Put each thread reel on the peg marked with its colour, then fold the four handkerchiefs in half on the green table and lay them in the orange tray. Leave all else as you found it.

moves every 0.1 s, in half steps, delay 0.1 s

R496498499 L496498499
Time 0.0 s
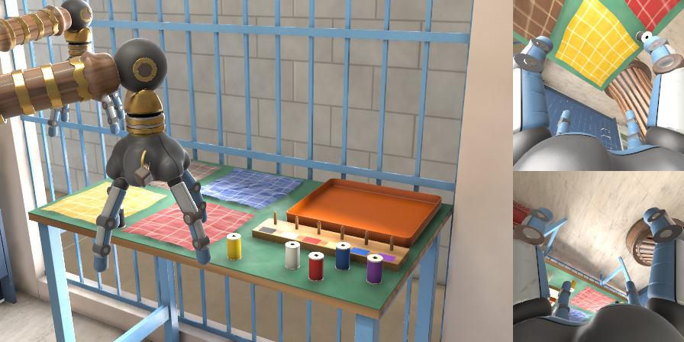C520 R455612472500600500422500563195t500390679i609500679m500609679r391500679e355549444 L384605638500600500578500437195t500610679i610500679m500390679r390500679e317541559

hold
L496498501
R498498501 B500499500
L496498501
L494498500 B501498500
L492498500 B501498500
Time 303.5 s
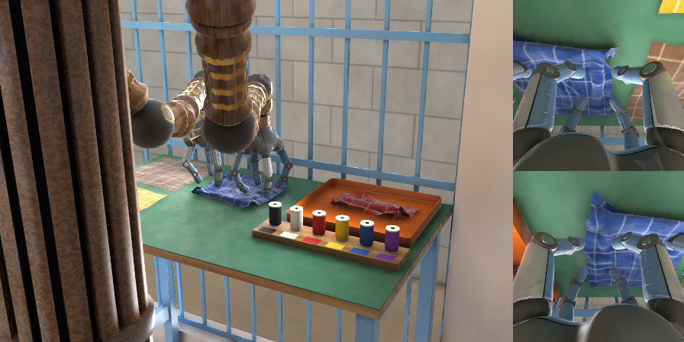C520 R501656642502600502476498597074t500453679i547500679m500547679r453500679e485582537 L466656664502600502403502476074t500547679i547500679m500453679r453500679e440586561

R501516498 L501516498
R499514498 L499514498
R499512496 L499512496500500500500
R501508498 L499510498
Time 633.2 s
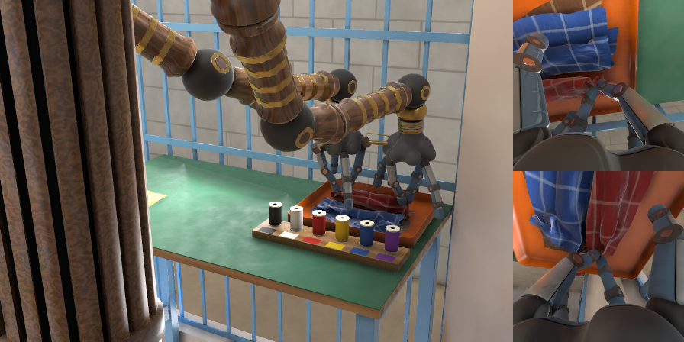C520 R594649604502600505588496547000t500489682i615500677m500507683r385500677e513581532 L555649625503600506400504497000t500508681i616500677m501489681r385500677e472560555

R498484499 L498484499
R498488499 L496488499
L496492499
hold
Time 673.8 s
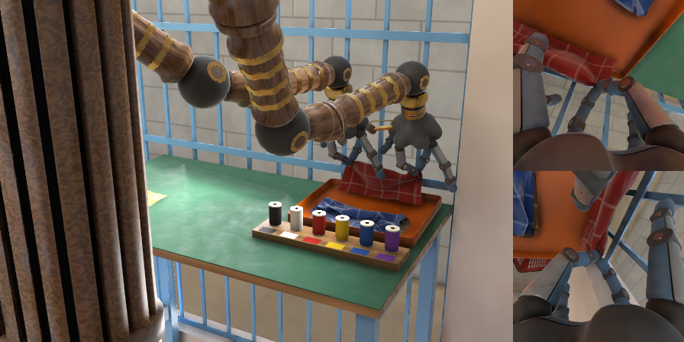C520 R605638620519593533580466550000t500489677i624500674m500508674r385500677e510583531 L564638644521593531421535450000t500511678i616500677m500493674r385500677e470563553

R491514490496500501500 L491514490494500502500
R491514488497500503500 L491514488494500502500
R491514488497500503500 L490514486494500502500
R490512486494498502500 L491514488494500502500
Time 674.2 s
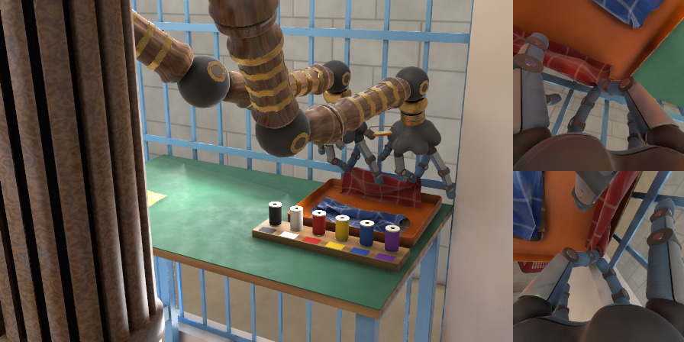C520 R603643617517594529580469551000t500489677i624500674m500508674r385500677e510584530 L562642641520594526420531449000t500511678i616500677m500493674r385500677e470563553

R490512486494498502500 L488514487494500502500
R490512486495500504500 L488512485494500502500
R488514485495500504500 L487512483492500502500
R488514485494498502500 L488514485492498502500
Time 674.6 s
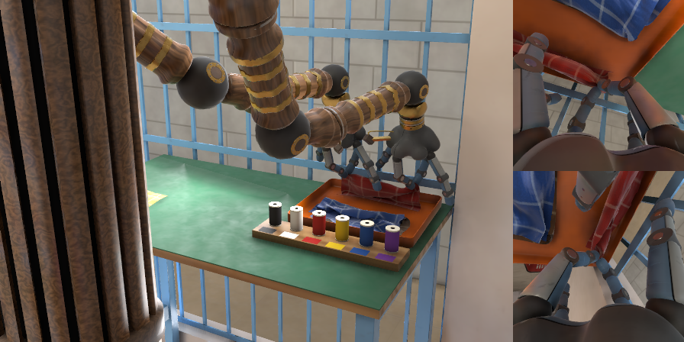C520 R601646615515595526581473553000t500489677i624500674m500508674r385500677e510584529 L560646638518596522420528447000t500511678i616500677m500493674r385500677e470564553

R488514485494498502500 L488514485494498502500
R489512484495498504500 L488514485494500502500
R489514482495498504500 L488514485492500502500
R488514485495498504500 L488512485492498502500
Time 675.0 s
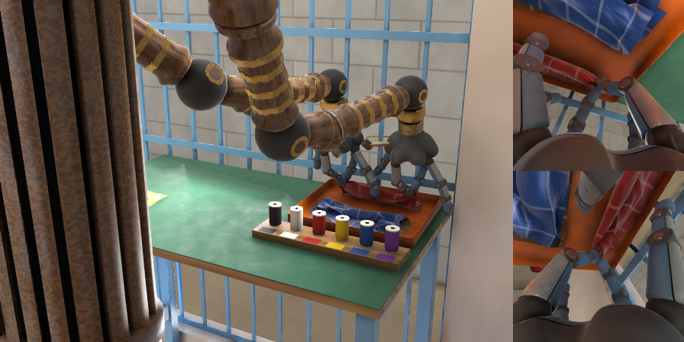C520 R599650611512597522580477555000t500489677i624500674m500508674r385500677e510585527 L558650635516597517420523445000t500511678i616500677m500493674r385500677e469564553

R488512485494500502500 L489510484494498502500
R490510486494500502500 L489510484494500502500
R490510486495498504500 L488510487492500502500
R491508488495498504500 L489510489492498502500
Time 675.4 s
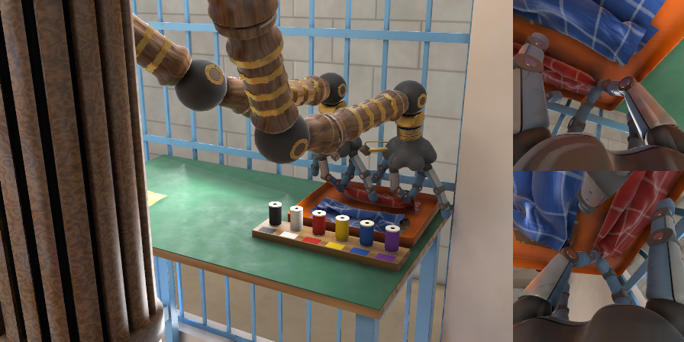C520 R597653608511598518580481557000t500489677i624500674m500508674r385500677e510586527 L556652632515598512420519443000t500511678i616500677m500493674r385500677e469565554

R491506488 L491508488494498502500
R491506488496500501500 L489506489494500502500
R489506489495500504500 L489506489494500500500
R491506490495498504500 L491506488494500500500
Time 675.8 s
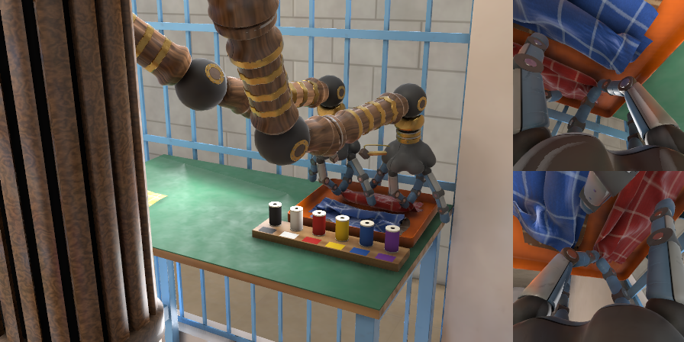C520 R596655605509599515580484558000t500489677i624500674m500508674r385500677e510586526 L555654629514599508420516442000t500511678i616500677m500493674r385500677e468565554

R491506490494498502500 L491506488494500502500
R491506488494500502500 L491506488494500502500
R491506488497500503500 L491506490494498502500
R494504491497500503500 L492504492496498501500
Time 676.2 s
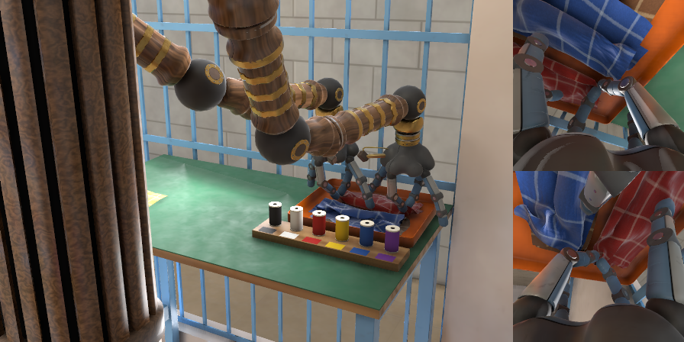C520 R594657603507599511580488559000t500489677i624500674m500508674r385500677e510586526 L553657627513599504420512441000t500511678i616500677m500493674r385500677e468565555

R494502493 L492500494496500501500
R495500495 L492500494
hold
hold
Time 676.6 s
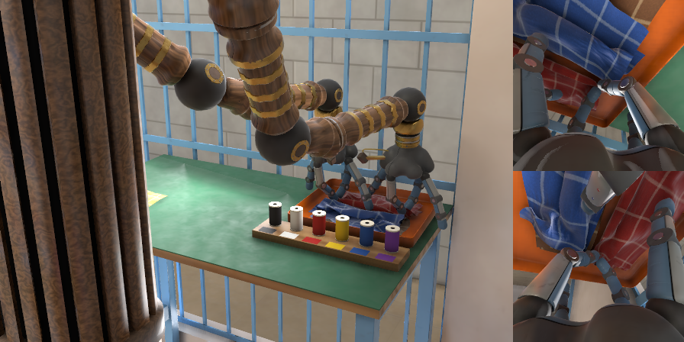C520 R594657602506599510580489559000t500489677i624500674m500508674r385500677e510586526 L553657626512599502420511441000t500511678i616500677m500493674r385500677e468565555

hold
Rt500518487i504500498m500478483r497500499 Lt500481487i502500499m500522484r497500499
Rt500506494i508500494m500492493r487500494 Lt500493494i514500492m500507494r485500492
Rt500492500i515500489m500510502r475500485 Lt500507500i521500488m500489503r476500485
R498496499t500488502i512500491m500516505 Lt500512501i522500487m500483505r479500486
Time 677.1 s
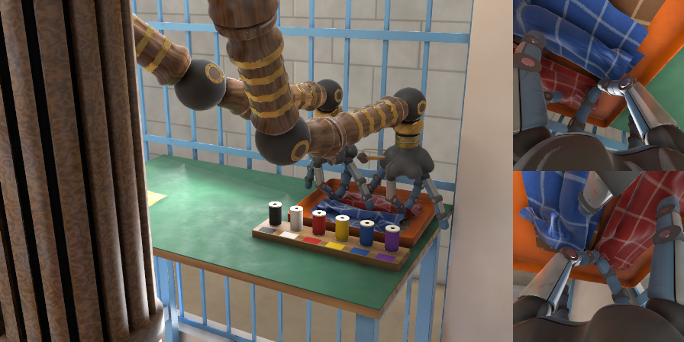C520 R594657602506599510580489559001t500488676i632500669m500508673r372500671e510586526 L553657626512599502420511441000t500512676i628500671m500493673r371500670e468565555

Rt500487504i513500490m500519507r484500489 Lt500513503i518500487m500480507r485500489
Rt500493502i509500492m500510504r490500492 Lt500507502m500490503r491500493
Lr494500495
Ri503500497
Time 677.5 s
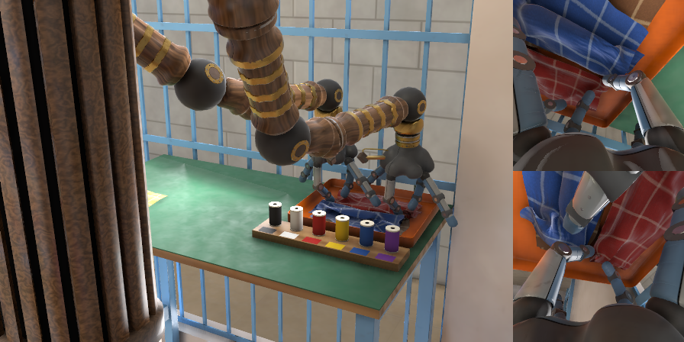C520 R594657602506599510580489559029t500476679i645500658m500524679r354500658e510586526 L553657626512599502420511441029t500524679i645500658m500476679r355500658e468565555

Rt500501500
L498496499
R498496499
hold
R498494499 L496494499
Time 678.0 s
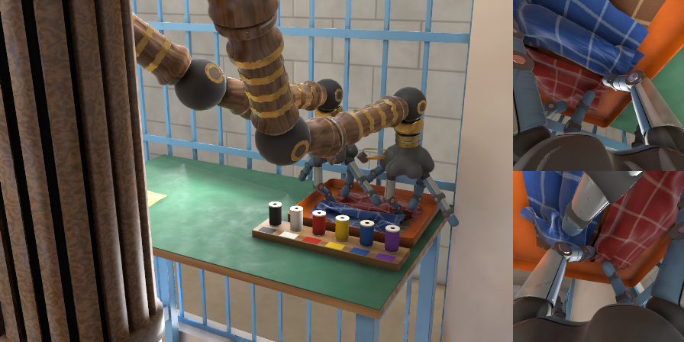C520 R594657602506599510580489559028t500477679i646500657m500524679r354500657e510586526 L553657626512599502420511441029t500524679i646500658m500476679r354500657e468565555

R498492501 L496492499
R496490501 L498490501e510488506
R498486501 L498486501e510486506
R498484501 L498484501
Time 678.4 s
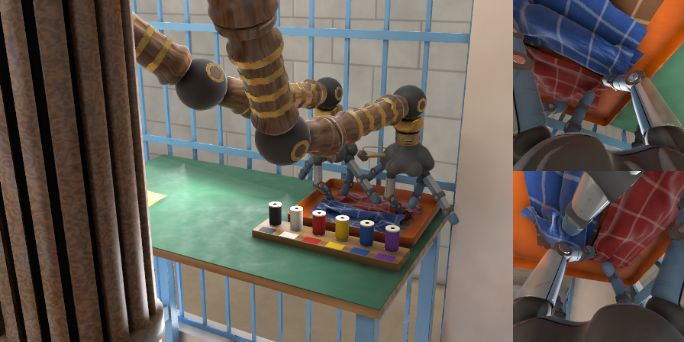C520 R594655602506599510580489559028t500477679i646500657m500524679r354500657e510586526 L553655626512599502420511441029t500524679i646500658m500476679r354500657e469564554

R499484502 L498486499502500501500
R499486502 L498486501
R498484501 L498486501
R498482501t500497500m500502500 L498482501t500502500m500497500
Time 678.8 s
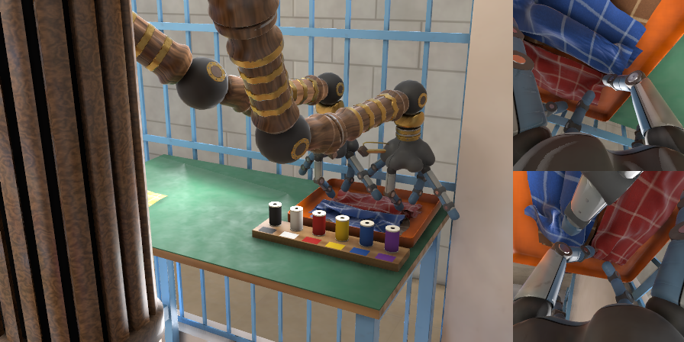C520 R594652602506599510580489559028t500477679i646500657m500524679r354500657e510586526 L553652627512599503420511441029t500524679i646500658m500476679r354500657e470564553

R498478501 L498478499502500501500
R498472501501498498500t500497500 L498472499506500500500
R498468501505498496500 L496468499508498498500
R498466499505500496500 L496466499506498498500
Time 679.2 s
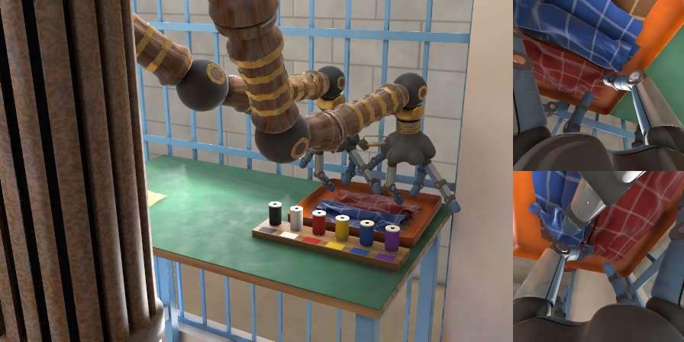C520 R594647603507599512579487559033t500473679i646500657m500526679r354500657e510586526 L553647627512599507421514441033t500526679i646500658m500473679r354500657e469565550

R498464499503500497500 L498464499506500500500
R498466499503500497500 L498466501508500500500
R498466499505500496500 L498468499508500500500
R498470499506500498500e496496507 L498470499506500500500
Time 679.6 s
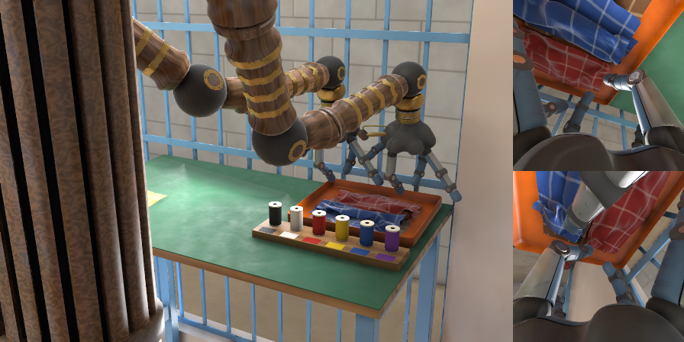C520 R594639603510598516579483559034t500473679i646500657m500526679r354500657e508587525 L553639627512598512421517442033t500526679i646500658m500473679r354500657e469567546

R498476501504500499500 L498474499506500498500
R496484501 L498484499
R498492499
hold
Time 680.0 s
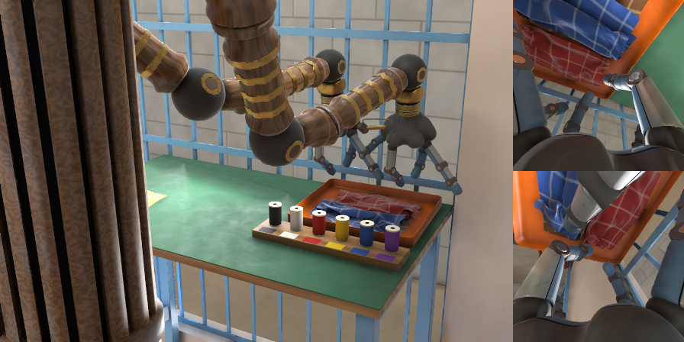C520 R594636603510598517579481559034t500473679i646500657m500526679r354500657e507587526 L553636627513598515421519442033t500526679i646500658m500473679r354500657e468567544

hold
hold
B499502500
B495507500
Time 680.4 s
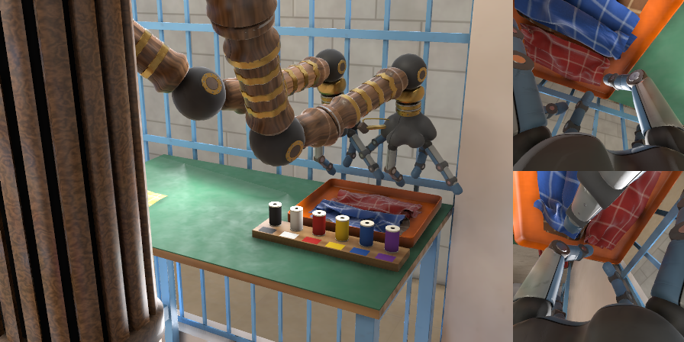C520 R594636603510598517579482558034t500473679i646500657m500526679r354500657e507587526 L553636627513598515421519442033t500526679i646500658m500473679r354500657e468567544

L496496499 B489514500
B483522500
B478529500
B473534501
